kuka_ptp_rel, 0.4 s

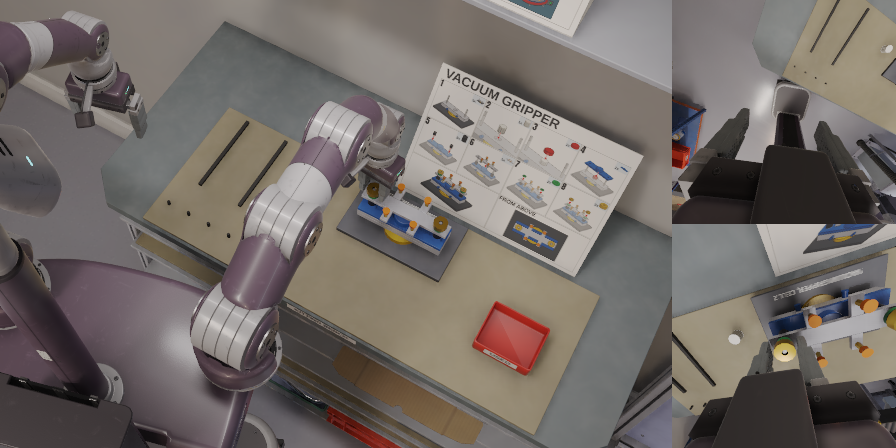R joints 14 63 12 70 0 36 7, 535 -308 116, -1 0 -100, -36 -93 0, 36. L joints -8 5 19 107 0 48 7, 396 142 370, 0 0 -100, 0 -100 0, 94. Torso joints 917. Base. Camera -349 -407 1627, 46 9 -88, 25 -97 3

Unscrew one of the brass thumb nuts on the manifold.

R: PTP_REL {A1 -0.02, A2 -0.16, A3 0.52, A4 -0.52, A5 -0.02, A6 0.21, A7 49.00}
